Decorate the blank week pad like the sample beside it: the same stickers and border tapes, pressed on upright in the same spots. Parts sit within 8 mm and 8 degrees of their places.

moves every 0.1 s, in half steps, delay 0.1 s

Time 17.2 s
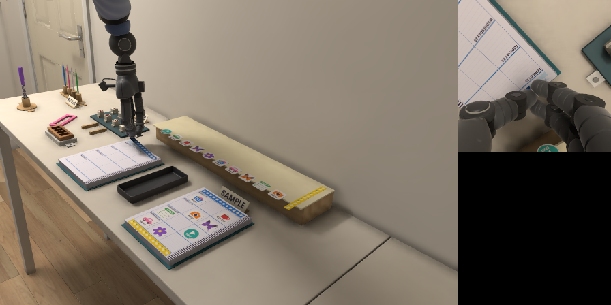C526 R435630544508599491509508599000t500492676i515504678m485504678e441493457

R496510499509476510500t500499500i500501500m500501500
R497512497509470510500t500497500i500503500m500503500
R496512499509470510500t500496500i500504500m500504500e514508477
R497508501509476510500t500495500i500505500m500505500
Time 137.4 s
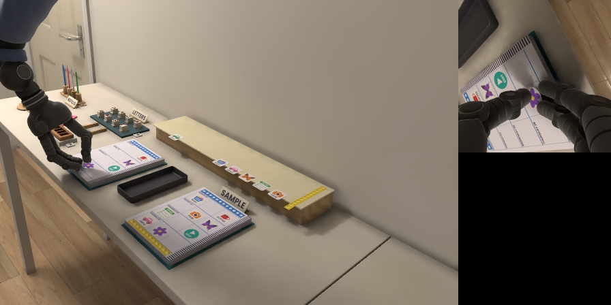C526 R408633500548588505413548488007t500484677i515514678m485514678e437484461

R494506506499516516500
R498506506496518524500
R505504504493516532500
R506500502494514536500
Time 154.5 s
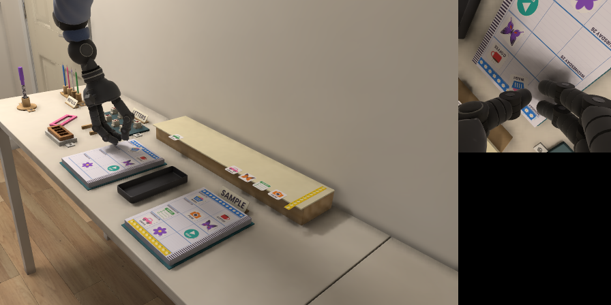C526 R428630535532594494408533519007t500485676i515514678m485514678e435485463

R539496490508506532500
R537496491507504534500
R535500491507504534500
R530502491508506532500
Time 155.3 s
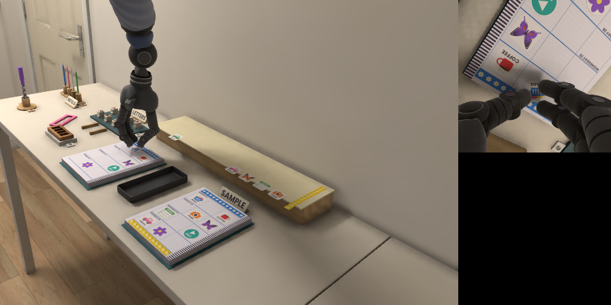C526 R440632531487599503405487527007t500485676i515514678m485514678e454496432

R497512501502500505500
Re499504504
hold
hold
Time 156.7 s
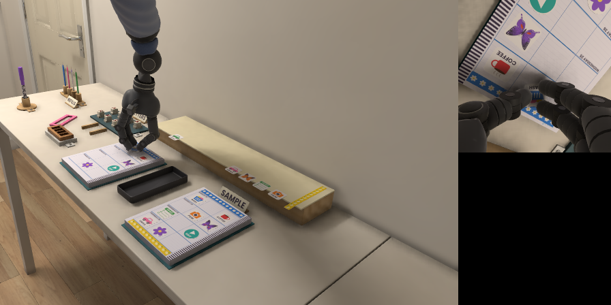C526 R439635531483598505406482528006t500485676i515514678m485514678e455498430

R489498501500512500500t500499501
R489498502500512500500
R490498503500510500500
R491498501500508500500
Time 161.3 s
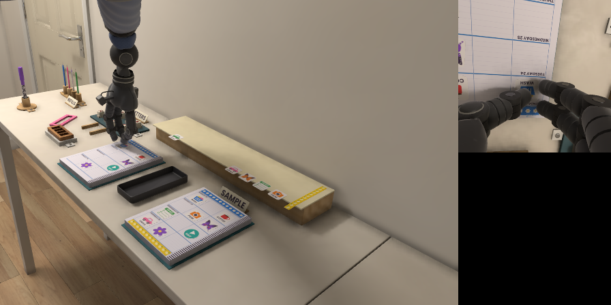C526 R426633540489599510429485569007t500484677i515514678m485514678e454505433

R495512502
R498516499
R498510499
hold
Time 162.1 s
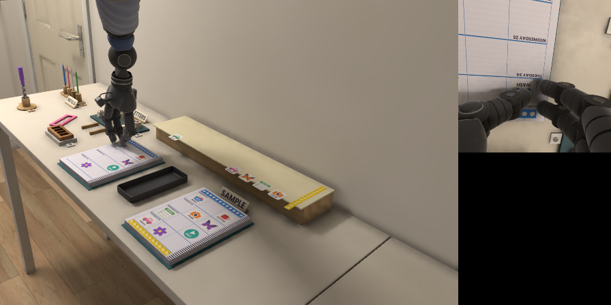C526 R426634541490599509428486568008t500484677i515515678m485514678e453505435

R530450474498484487500t500499500e503452486
R550452460499480483500t500501500e507450473
R565464450498476480500e506450470
R569480445496474480500
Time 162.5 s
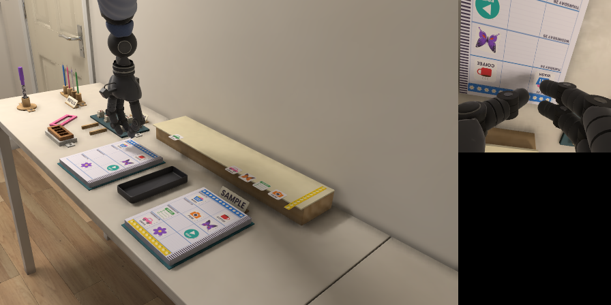C526 R434625534499600508419495559011t500482677i515516678m485516678e454495432

R569484445496474480500t500501500
R568486443497474478500
R569488439497472478500e508470458
R570490437497472478500e507468454
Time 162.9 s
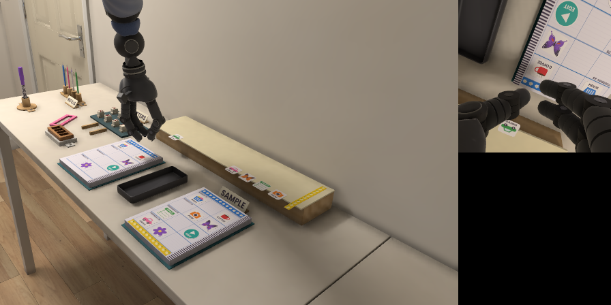C526 R451622522513599507409509541010t500483677i515516678m485516678e456487423

R569490439497474478500
R570492437497474478500
R569492439497474478500e519516426
R569492441498474476500e519522420
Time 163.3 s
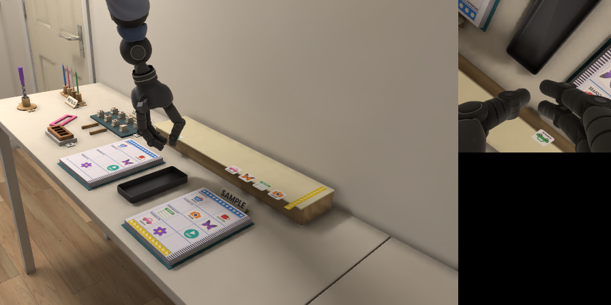C526 R468620508527596510405525520010t500483677i515516678m485516678e458480411

R568496443498474476500e512506428
R566494449497472478500e510510427
R562494454497474478500e513534420
R560496459499474478500
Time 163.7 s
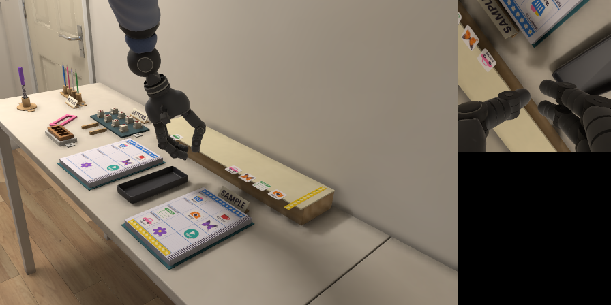C526 R484619495540590515409541500010t500483677i515516678m485516678e461483394

R561498464500474477500e507536418
R556496473500476477500e506546426
R549502481500478477500
R541520491504488476500
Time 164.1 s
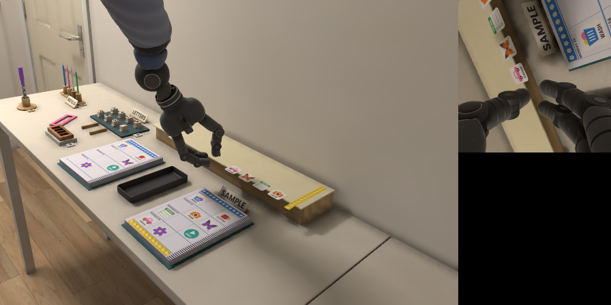C526 R497619488551583522418555483010t500483677i515516678m485516678e462490377

R532534498505498479500e505558480
R518536502506502483500e505572480
R512526502506502487500e501552484
R504514499e501526492
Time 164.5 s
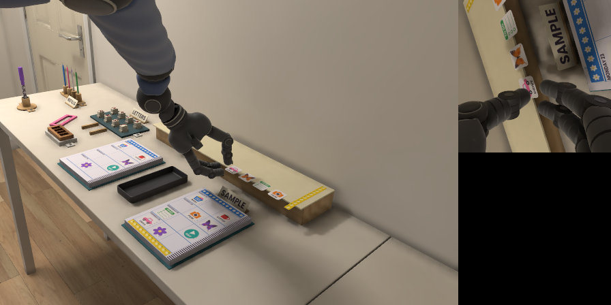C526 R504626487561575526427566482010t500483677i515516678m485516678e463501371

hold
hold
hold
hold
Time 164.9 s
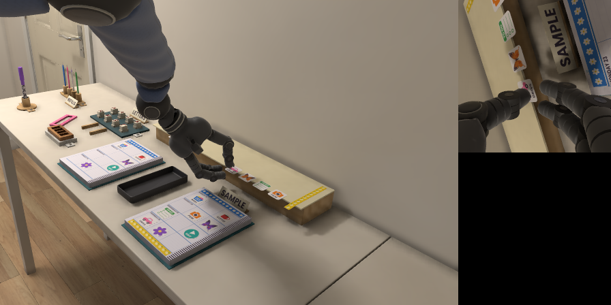C526 R505627487563573527428568483010t500483677i515516678m485516678e463503370

hold
hold
R495496502
hold
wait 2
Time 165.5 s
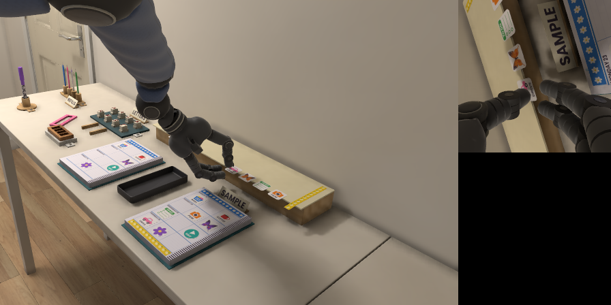C526 R505627488563573527428568483010t500483677i515516678m485516678e463503371

R503498499
R505498498501498498500
R505496498
hold
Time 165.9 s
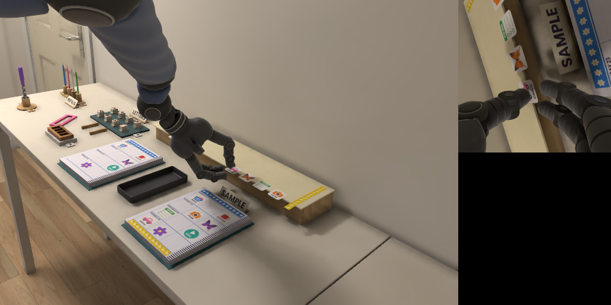C526 R506628487563573528429568483010t500483677i515516678m485516678e463504370

R501492503
R501490503
R502490501
R500490500
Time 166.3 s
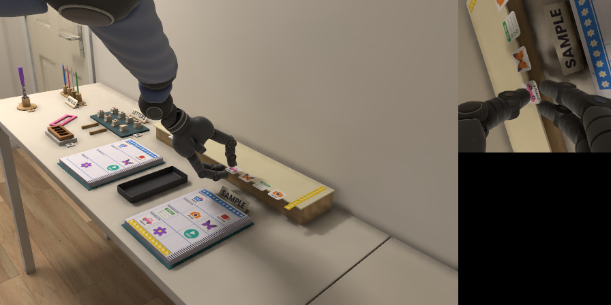C526 R507627487563573528429568483010t500483677i515516678m485516678e463503369

R502490501
R502490501
R500486500
R497480501
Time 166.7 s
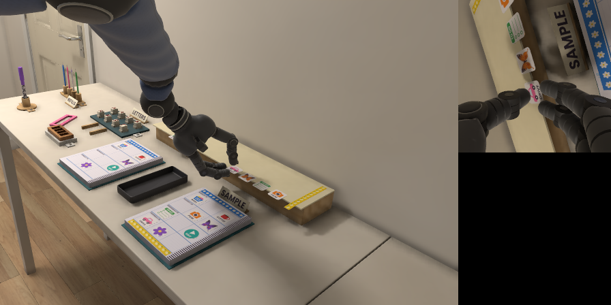C526 R508625487563573528429568483010t500483677i515516678m485516678e463503369

R496468501
R496458501
R491452501
R485452499t500501500i500499500e498474495
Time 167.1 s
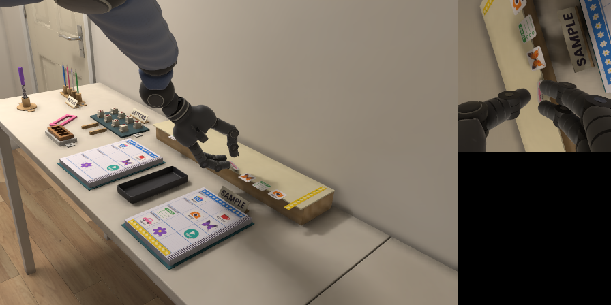C526 R507618487563573528429568483010t500483677i515516678m485516678e463500367

R470458500497500503500t500504499i500497499m500498499
R449468502496500507500t500501500i500498500m500498500
R431484504496506507500t500503499i500497499m500497499
R418494510496512505500t500499500i500500501m500499500
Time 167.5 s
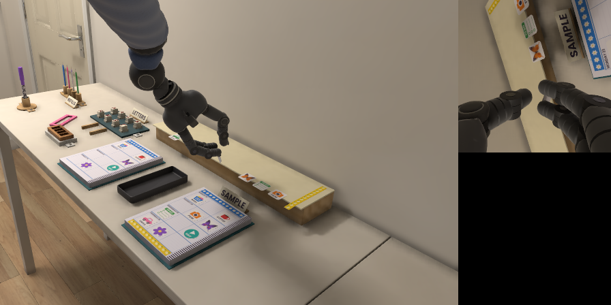C526 R499611487561575527427566482007t500485676i515514678m485515678e462494367

R408500517496514505500e504492582
R400502521496516507500i500501500e501488597
R399504525494516506500e497492607
R398506527494516504500e493496614
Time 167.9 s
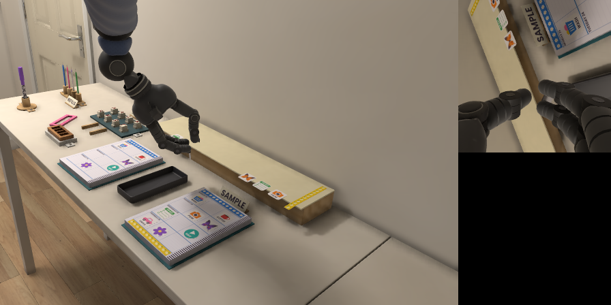C526 R480611491560578519423562488007t500484676i515514678m485514678e463491383

R397506528494516504500e488502623
R399508529494516506500e483504619
R397510530496516507500e476502619
R396512532496516505500e469494623
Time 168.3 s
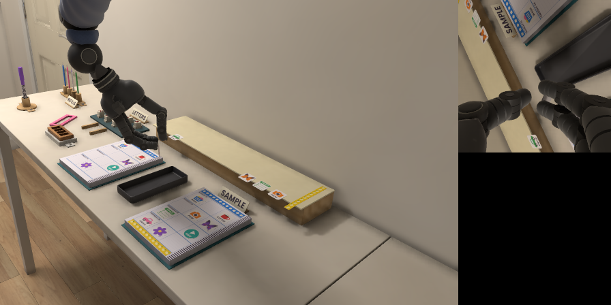C526 R458613496558581510419559496007t500484676i515514678m485514678e460490408

R401510532494516504500e456472631
R401512532494516506500e445460631
R409512526494514506500e442456615
R421512520496512505500e441454600
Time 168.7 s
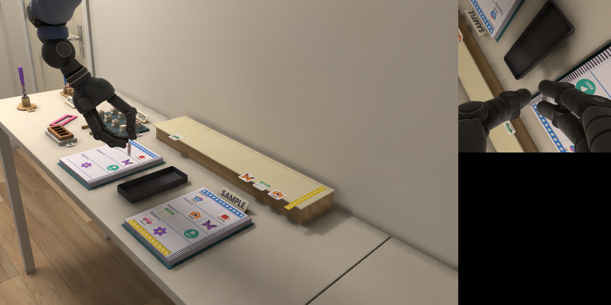C526 R437616503556583501417556503007t500484676i515514678m485514678e450484436

R433518515496510505500e437452591
R445522513496510505500e439456581
R456520510e446466566
R468514508499504504500e456474548
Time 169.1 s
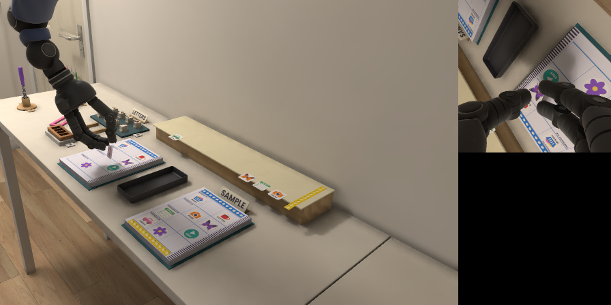C526 R424620506554584495416554508007t500484676i515514678m485514678e436473458

R482506504e478486522
R493500502499502502500
hold
hold
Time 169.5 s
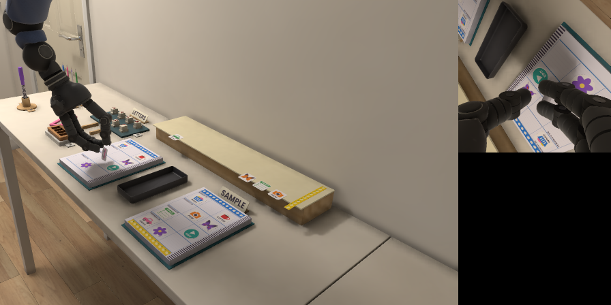C526 R421622507553585494416553510007t500484676i515514678m485514678e429469465

hold
hold
R482502504
R468504506499502502500
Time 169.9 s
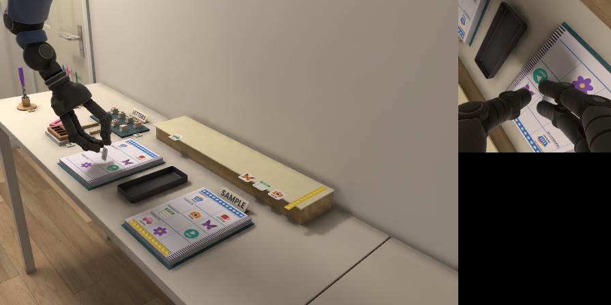C526 R421622507553585494416553510007t500484676i515514678m485514678e430469465

R458506507
R451506507501500503500
R451506507
R456506506499500502500
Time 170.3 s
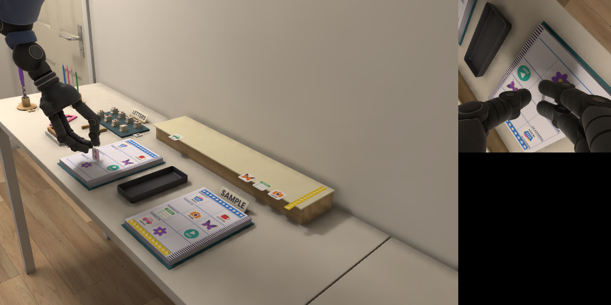C526 R412624508551586494415552510007t500484676i515514678m485514678e427472469

R463508504499500502500
R465510505501500503500
R467514504
R469516504499500502500
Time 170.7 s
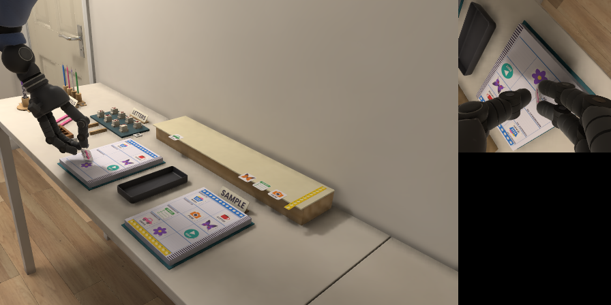C526 R404626509550586494414550511007t500484676i515514678m485514678e424475474

R472518503e493516515
R473518504499500502500e490516516
R478518503
R482516502
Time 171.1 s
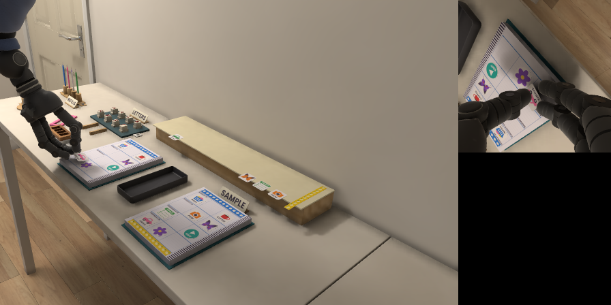C526 R398631510549587494414549510007t500484676i515514678m485514678e421478478

R491510501
R496502501
hold
hold
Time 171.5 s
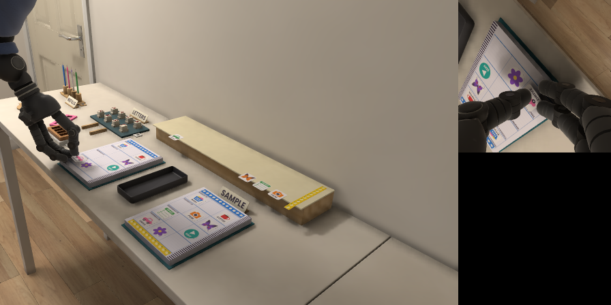C526 R397633510549587494414549510007t500484676i515514678m485514678e420481480

hold
hold
R496502501501496511500
R494506500501492522500
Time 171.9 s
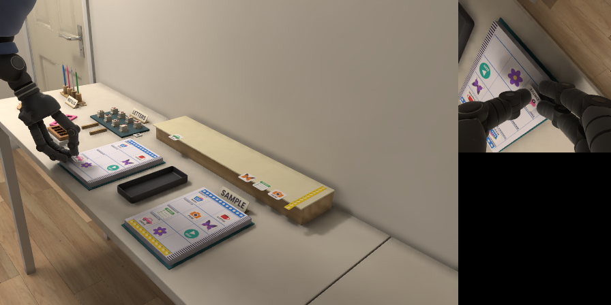C526 R396633510548588494413548510007t500484676i515514678m485514678e420481480

R501506498499492527500
R506504500497494533500
R508500503497496535500
R509498503497496535500m500501501e561510413
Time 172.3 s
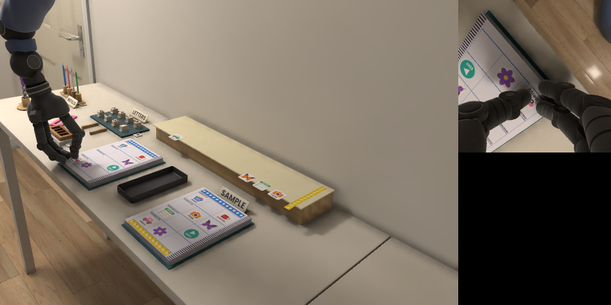C526 R397635510528596495404528505007t500484676i515514678m485513677e433482465

R508498503498498531500e552510423
R506498502500500525500m500502501
R502498501499500515500m500502501
Rm500502501
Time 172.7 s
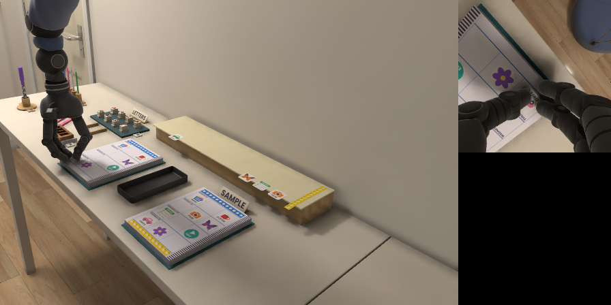C526 R398635511508600494400508503007t500484676i515514678m485513678e444483450

hold
R497500501500500500500
R498500499
hold
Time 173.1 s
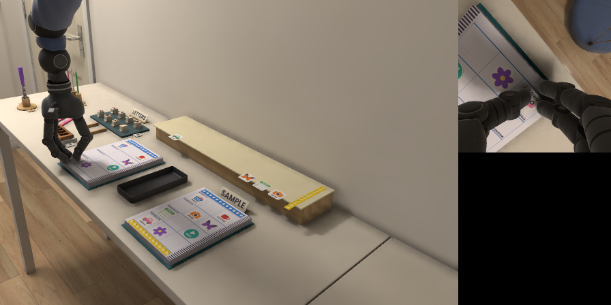C526 R398635511506600494400507503007t500484676i515514678m485514678e445484448

hold
hold
Rm500502501
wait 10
Rm500503501
hold
hold
hold
hold
hold
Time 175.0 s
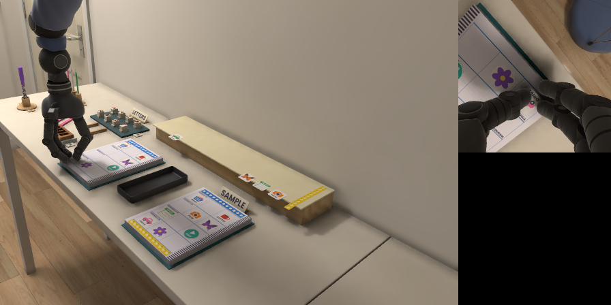C526 R398635511506600494400507503007t500484676i515514678m485514678e445484448

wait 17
Rm500502501
hold
hold
Rm500502501
Rm500502501
Rm500502502
hold
hold
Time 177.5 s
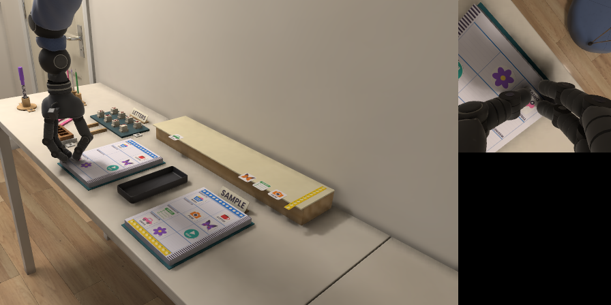C526 R398635511506600494400507503007t500484676i515514678m485514678e445484448

Rm500502501
hold
hold
hold
hold
Rm500503501
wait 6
Rm500504500
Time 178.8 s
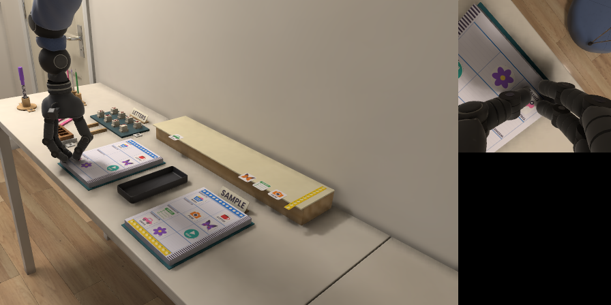C526 R398635511506600494400507503007t500484676i515514678m485514678e445484448

hold
hold
Rm500503501
Rt500501500m500501501
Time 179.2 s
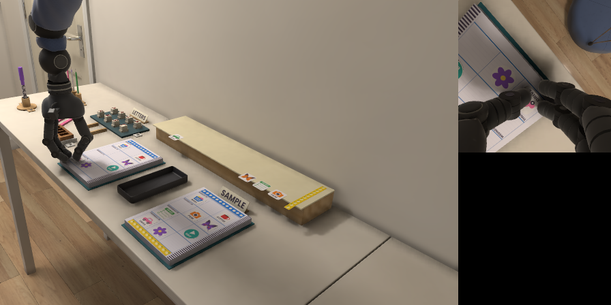C526 R398635510506600494400507503008t500484676i515514678m485515677e445484448

R497498501499500504500t500504498i500497499m500498499
R500500500499500510500t500507497i500495498m500495498
R502502501500500513500
R502502501500502513500i500497499m500497499
